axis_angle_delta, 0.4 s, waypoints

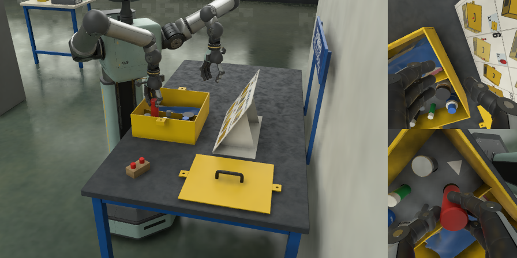R 300 20 141, -4 -1 -100, -99 -15 4, 32, tips 0 -24 145, 23 2 145, 0 26 146, -23 15 146. L 385 301 243, 1 -1 -100, 95 32 0, 41, tips 0 26 145, 23 -33 146, 0 -32 147, -23 -33 147. Base. Camera 1802 -623 912, -75 44 -49, 50 87 1

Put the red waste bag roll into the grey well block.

right position: 0.1 0.0 -0.8; gripper: 1.7; thumb: 0.0 1.6 -0.5; index: 0.0 0.1 0.0; middle: 0.0 -1.3 -0.4; ring: 0.0 -1.3 -0.5
left gripper: 4.1; thumb: 0.0 0.0 0.0; index: 0.0 0.0 0.0; middle: 0.0 0.0 0.0; ring: 0.0 0.0 0.0
base: 0.0 0.0 0.0
